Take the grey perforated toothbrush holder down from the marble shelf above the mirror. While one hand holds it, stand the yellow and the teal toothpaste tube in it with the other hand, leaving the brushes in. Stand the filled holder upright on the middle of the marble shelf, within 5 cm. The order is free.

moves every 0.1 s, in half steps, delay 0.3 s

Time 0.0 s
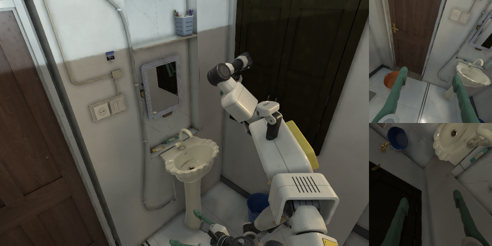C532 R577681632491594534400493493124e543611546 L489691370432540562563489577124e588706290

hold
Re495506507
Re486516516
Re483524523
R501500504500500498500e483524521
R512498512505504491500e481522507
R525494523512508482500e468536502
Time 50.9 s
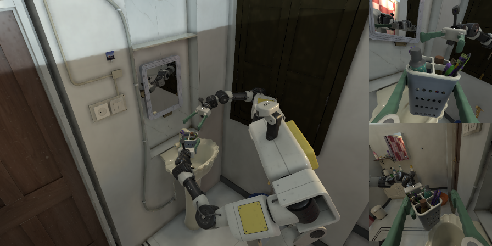C532 R500701561439527426423501564115e628683622 L498723549518511598598496483105e517727405

R513506508492486501500 L510466497500504500500
R513508508492486503500 L512466496500504500500
R511510507492486503500 L512466498
R513514506492484503500 L510464499500504500500
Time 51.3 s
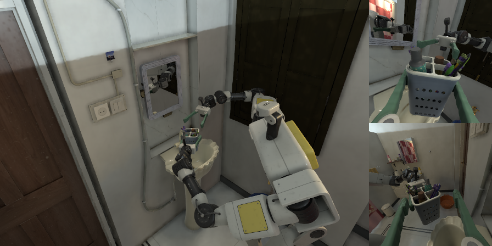C532 R504701563447522418417503555123e626682622 L501715548520510597598496480105e515724405

R513516504492484503500 L510466497
R511518505492486503500 L510468497502504500500
R513516504492486503500 L510470497
R513516504492486501500 L508474499500502500500
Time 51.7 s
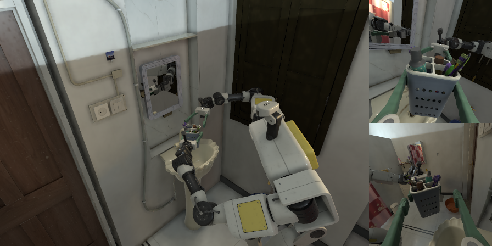C532 R506703565456515412411504545123e623682623 L503708548522510597597496478105e513721405

R513518504492486501500 L506482499500502500500
R513518504492486503500 L504488499
R510514503494488503500 L502492498
R508510501496492501500
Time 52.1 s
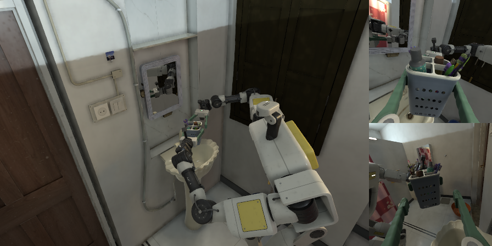C532 R509707566466509407406505535123e619683624 L505702547524510597597496476105e512718406

R504506499498496500500
R502502500 L500498500
hold
hold
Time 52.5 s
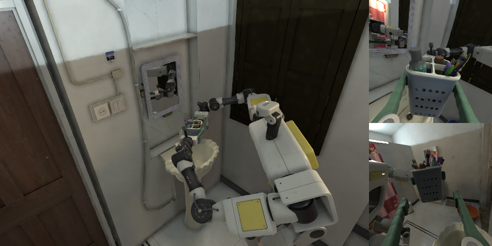C532 R511710567474505404404504526123e614683624 L505700547525510596597496475105e512717406

R496500486
R490500469498500500500
R485502452
R484502440498500500500
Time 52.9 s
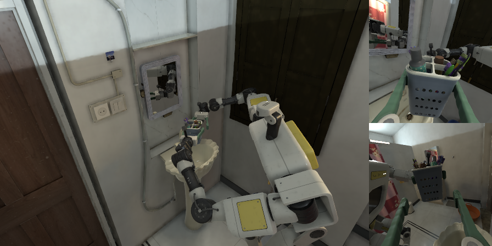C532 R512711567474504403404504526123e614683624 L505700547525510596597496475105e512717406

R483502434498500500500
R485502435
R486502441
R487502451
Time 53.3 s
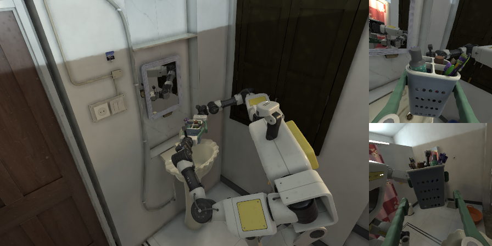C532 R508711555475503403403505526123e611683624 L505700547525510596597496475105e512717406

R491500463
R494500475
R496500488
hold
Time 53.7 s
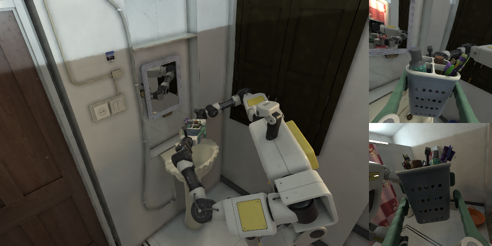C532 R505711543475503403403505525123e605683624 L505700547525510596597496475105e512717406

hold
R502500500500500500460
R502500500500500500460
R500500500500500500460
R500500500500500500460
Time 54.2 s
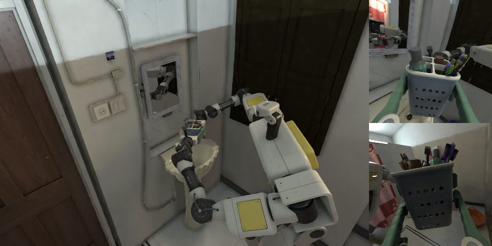C532 R504711541474503403403505526123e604684624 L505700547525510596597496475105e512717406

R500500500500500500460
R500500498500500500490
R500500498500500500490
R502500500500500500490
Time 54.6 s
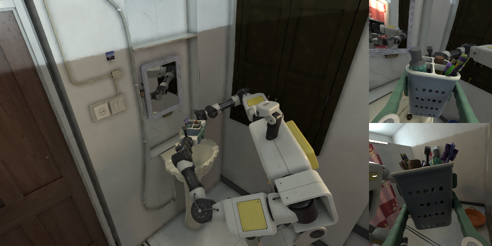C532 R504711541474503403403505526097e604684624 L505700547525510596597496475105e512717406

R502500500
hold
hold
hold
hold
L500498500500500500519
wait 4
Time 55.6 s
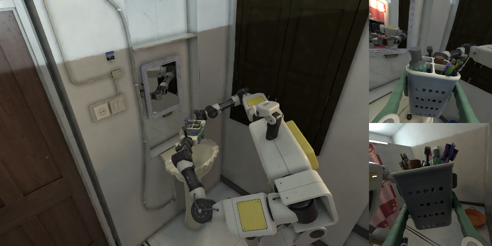C532 R504711541474502403404505526097e604684624 L505700547525510596597496475105e512717406

hold
hold
hold
R498496500 L498500482
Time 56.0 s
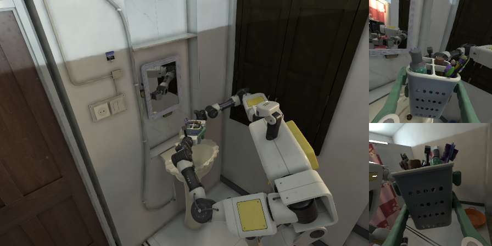C532 R504712541474503403404505526097e604684624 L505699547525510596597496475124e512717406

R499494504 L493500463
R501490506 L486496439
R502484512500502500500 L480492426e494510444
R501474520500506500500 L479492420e494508440
R502466530500506500500 L481494420e495504438
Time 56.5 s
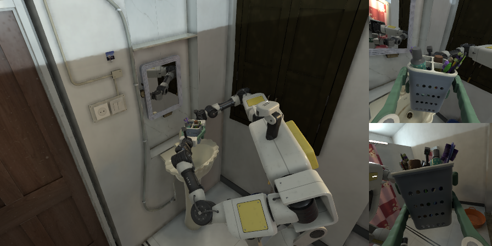C532 R504711541474503403404505526097e604683624 L505700543525510596597496475124e511718402

R503460538498506500500e532504500 L482492426500502500500e496502442
R502456542498508500500 L483492436e497498450
R502452544500508500500 L490496457e500498468
R504452546500508500500 L495496478e500498484
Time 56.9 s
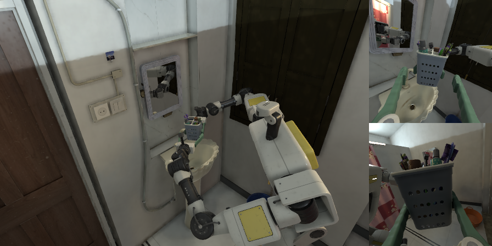C532 R504707545471503404404505529097e608683624 L501698528524510596597496476124e510720389

R504452546500508500500 L499500492e499498494
R502452546500508500500 L500500498e498498500
R502450546500510502500
R502450546500510500500
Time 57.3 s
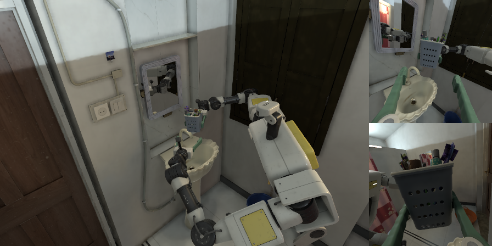C532 R505697554466503406406505534097e616684624 L498697516525510596597496475124e510720381

R502450544500508500500
R502450544500508500500
R502450546498510500500
R504450546500508502500
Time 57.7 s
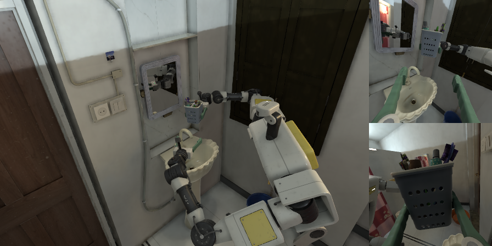C532 R506685566458503409409505542097e622684623 L497697516525510596597496475124e510720380

R502452546500508500500
R502452544500510500500
R502452544500510500500
R504450544500510500500
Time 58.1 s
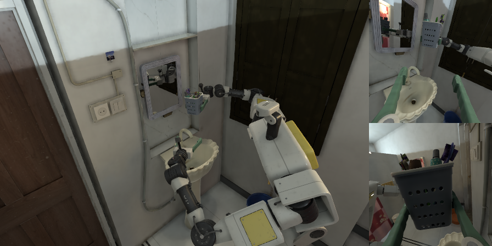C532 R506676575453503412412505547097e625684622 L497697516525510596597496475124e510720380

R504452542500508500500
R503452540500510500500e494500499
R501454536500510502500e494500503
R503452534500510502500
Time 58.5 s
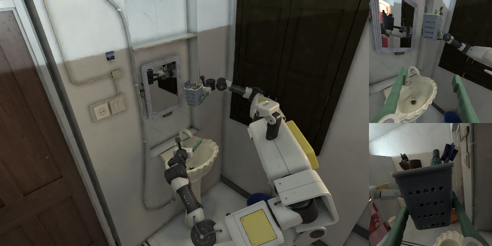C532 R507664586446503416416505554097e626682622 L497697516525510596597496475124e510720380

R502454532500512500500
R504454532500512500500
R504456530500512500500
R504454528500512500500
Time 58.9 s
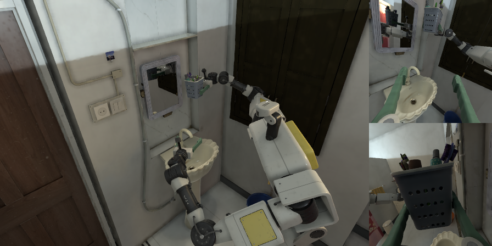C532 R508655594441503419419505559097e625681622 L497697516525510596597496475124e510720380

R503456524500512500500
R503456524500514500500
R505456522500514500500
R505456520500514502500
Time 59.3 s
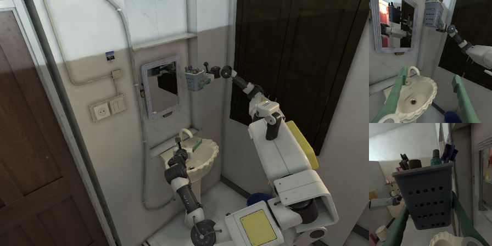C532 R508645601434503425425505566097e624679623 L497697516525510596597496475124e510720380

R504458518500514502500
R504458516500514500500
R506458513500514500500
R506460511500514500500
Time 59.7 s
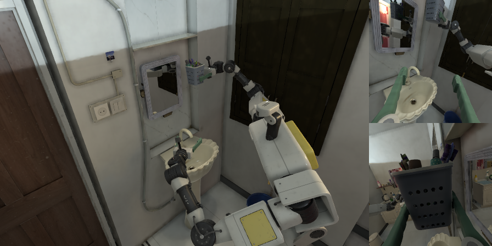C532 R509635606426503433433505574097e624677623 L497697516525510596597496475124e510720380

R505460509500516500500e488496502
R503460510500516500500
R503460510500516500500
R501464506500514500500
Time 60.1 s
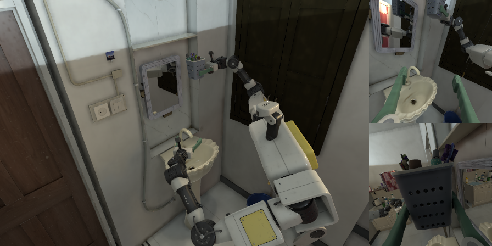C532 R510626610419503442442505581097e623675623 L497697516525510596597496475124e510720380

R501462504500514502500
R499462504500516502500
R499466506500516500500
R497468505500514500500e414496504
